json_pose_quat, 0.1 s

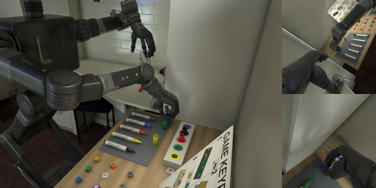R 544 144 48, 2 1 -100, 92 40 2, 12, tips 15 31 124, 24 57 126, 7 58 125, -10 40 64, -21 39 58. L 336 274 266, 0 -1 -100, -91 42 -1, 96, tips 15 12 123, 21 -106 124, 4 -106 125, -13 -107 122, -28 -104 102. Base. Camera 778 -550 513, -42 79 -45, 88 47 1
{"right": {"position": [0.544, 0.144, 0.048], "rotation": [0.008, 0.549, 0.836, 0.009], "gripper": 0.012, "thumb": [0.015, 0.031, 0.124], "index": [0.024, 0.057, 0.126], "middle": [0.007, 0.058, 0.125], "ring": [-0.010, 0.040, 0.064], "little": [-0.021, 0.039, 0.058]}, "left": {"position": [0.336, 0.274, 0.266], "rotation": [0.001, 0.538, -0.843, 0.004], "gripper": 0.096, "thumb": [0.015, 0.012, 0.123], "index": [0.021, -0.106, 0.124], "middle": [0.004, -0.106, 0.125], "ring": [-0.013, -0.107, 0.122], "little": [-0.028, -0.104, 0.102]}, "base": [0.000, 0.000, 0.000]}

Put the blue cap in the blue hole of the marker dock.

{"right": {"position": [0.568, 0.141, 0.069], "rotation": [0.027, 0.539, 0.841, 0.029], "gripper": 0.000, "thumb": [0.016, 0.041, 0.122], "index": [0.023, 0.050, 0.123], "middle": [0.006, 0.052, 0.123], "ring": [-0.010, 0.040, 0.061], "little": [-0.020, 0.039, 0.056]}}
